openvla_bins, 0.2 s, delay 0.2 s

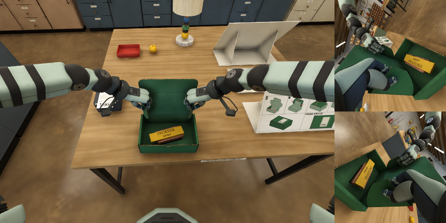R 94 -15 622, -8 43 90, -99 -9 -5, 0, tips 14 31 103, 18 42 105, 4 39 102, -10 39 102. L -88 -15 621, 9 43 90, -99 11 5, 0, tips 14 -34 103, 17 -45 105, 3 -40 103, -10 -39 102. Base. Head 0 53. Camera 666, 0 -60 -80

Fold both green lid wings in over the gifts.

128 135 133 155 127 127 0 128 128 128 128 128 128 128 128 128 128 128 128 128 135 133 156 129 128 1 126 134 133 128 125 130 128 128 128 129 132 126 128 128 128 128 128
